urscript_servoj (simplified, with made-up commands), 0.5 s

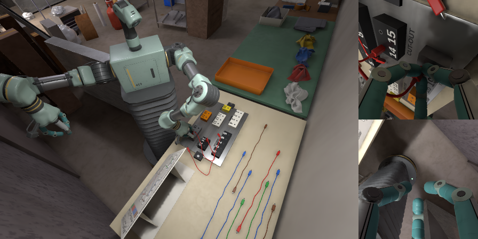R joints 132 67 -99 111 -121 145 -59, 364 -372 428, 0 1 -100, -65 -76 0, 23, tips 0 -20 147, 17 9 146, -17 9 146. L joints 96 6 -137 121 -128 95 -8, 348 180 67, 7 55 -83, -6 -83 -55, 9, tips 0 14 147, 9 2 141, -13 -1 143. Torso joints 438. Base. Camera 857 47 947, -59 8 -80, 27 96 -10
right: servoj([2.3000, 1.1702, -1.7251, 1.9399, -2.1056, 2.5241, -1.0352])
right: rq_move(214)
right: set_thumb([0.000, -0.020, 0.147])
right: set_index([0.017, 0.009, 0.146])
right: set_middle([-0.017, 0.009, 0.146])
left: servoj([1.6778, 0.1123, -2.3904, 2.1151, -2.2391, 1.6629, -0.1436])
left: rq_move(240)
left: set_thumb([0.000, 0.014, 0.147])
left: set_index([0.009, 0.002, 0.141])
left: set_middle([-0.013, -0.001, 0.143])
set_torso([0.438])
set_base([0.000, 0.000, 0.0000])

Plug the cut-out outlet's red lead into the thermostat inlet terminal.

right: servoj([2.2986, 1.1676, -1.7245, 1.9382, -2.1051, 2.5235, -1.0339])
right: set_index([0.017, 0.010, 0.147])
right: set_middle([-0.017, 0.010, 0.147])
left: servoj([1.6669, 0.1122, -2.3971, 2.1070, -2.2468, 1.6566, -0.1421])
left: rq_move(255)
left: set_index([-0.008, 0.004, 0.130])
left: set_middle([0.003, 0.002, 0.135])
set_base([0.000, 0.000, 0.0001])
